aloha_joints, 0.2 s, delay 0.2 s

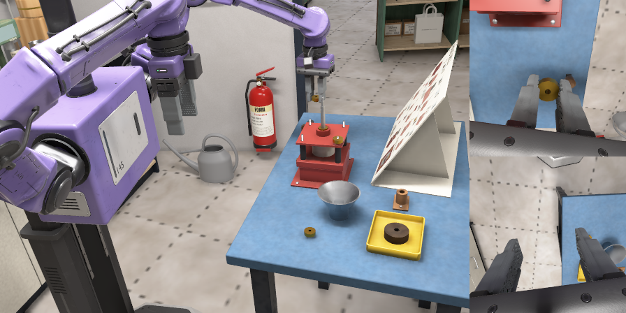R joints 154 45 71 110 95 128 -163, 340 -152 368, 0 0 -100, 0 100 0, 66. L joints 150 12 -13 87 16 -72 76, 532 399 168, 0 0 -100, -95 31 0, 24. Torso joints 668. Base. Camera 634 -855 710, -24 83 -50, 97 22 -11
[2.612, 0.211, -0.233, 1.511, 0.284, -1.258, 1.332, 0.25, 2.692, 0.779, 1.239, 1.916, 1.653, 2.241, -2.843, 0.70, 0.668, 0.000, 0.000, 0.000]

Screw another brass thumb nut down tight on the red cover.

[2.681, 0.016, -0.204, 1.627, 0.440, -1.249, 1.696, 0.00, 2.691, 0.779, 1.240, 1.916, 1.654, 2.239, -2.842, 0.70, 0.668, 0.000, 0.000, 0.000]
